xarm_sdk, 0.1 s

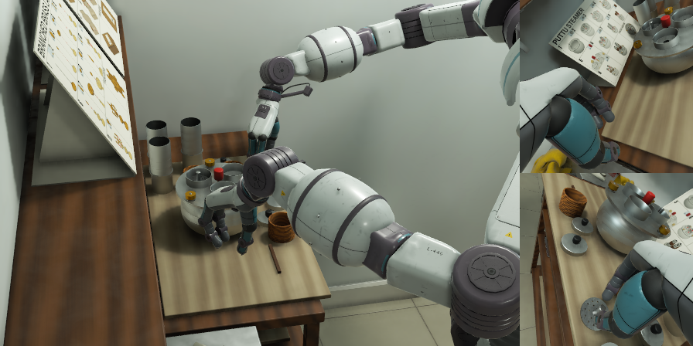R 657 -284 59, -1 1 -100, 37 93 0, 8, tips 21 38 153, 24 79 155, 9 54 93. L 660 304 205, 0 0 -100, -87 49 0, 33, tips 22 -31 153, 34 -84 155, 9 -84 154. Base. Camera 452 1608 1174, 10 -85 -52, -99 -12 1
right.set_servo_cartesian([656.7, -284.5, 58.6, 179.9, -0.6, 158.2])
right.set_gripper_position(59)
right.move_thumb(21.5, 37.8, 153.2)
right.move_index(23.5, 78.7, 155.0)
right.move_middle(8.6, 54.1, 92.7)
left.set_servo_cartesian([660.1, 304.1, 204.9, 179.9, -0.1, -119.2])
left.set_gripper_position(233)
left.move_thumb(22.0, -31.1, 153.5)
left.move_index(33.7, -84.1, 154.5)
left.move_middle(9.1, -84.3, 154.4)
base.move(0.0, 0.0, 0.0)

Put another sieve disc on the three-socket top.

right.set_servo_cartesian([657.0, -284.7, 48.6, 179.9, -0.5, 158.2])
right.set_gripper_position(60)
right.move_thumb(21.4, 37.9, 153.2)
right.move_index(23.1, 79.5, 154.4)
right.move_middle(8.6, 54.2, 92.9)
left.set_servo_cartesian([660.3, 303.9, 205.5, 179.8, -0.1, -119.2])
left.set_gripper_position(232)
left.move_thumb(21.8, -31.2, 153.5)
left.move_index(34.2, -84.6, 154.7)
left.move_middle(9.3, -84.2, 154.8)
base.move(0.0, 0.1, 0.0)
